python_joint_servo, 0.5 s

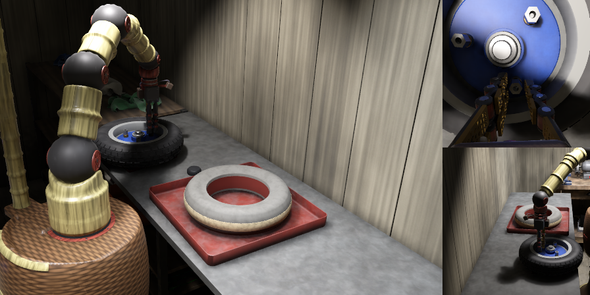R joints -30 31 24 68 1 56 -123, 634 353 110, 0 1 -100, 46 89 0, 25. Torso joints 250. Base. Camera -600 -960 849, 72 55 -42, 62 -78 3
arm.servo_j([-0.526, 0.549, 0.415, 1.191, 0.009, 0.980, -2.143])
arm.gripper.move(0.025)
torso.move(0.250)
base.move(0.000, 0.000, 0.000)

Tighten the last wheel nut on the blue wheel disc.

arm.servo_j([-0.528, 0.551, 0.414, 1.188, 0.000, 0.983, -2.659])
arm.gripper.move(0.000)
